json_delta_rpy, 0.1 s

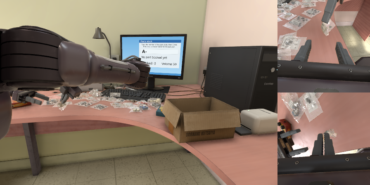R 575 -70 62, 33 52 -79, -34 -71 -61, 3. L 592 41 57, -11 -93 -34, -99 12 0, 56. Camera -236 -384 321, 96 -10 -26, -10 -99 1

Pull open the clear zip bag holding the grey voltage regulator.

{"right": {"grip": 0.05}}
